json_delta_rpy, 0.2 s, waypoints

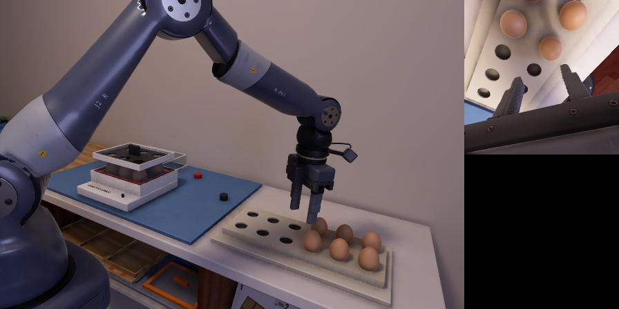R 480 -347 114, 0 1 -100, -65 -76 -1, 56. Base. Camera -139 -481 426, 85 44 -29, 48 -88 6

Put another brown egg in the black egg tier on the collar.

{"arm": {"position": {"x": -1.6, "y": -28.0, "z": -11.8}, "rotation": {"roll": -0.5, "pitch": -0.2, "yaw": 0.5}}, "base": {"forward": 0.0, "left": 0.1, "turn_left": 0.0}}
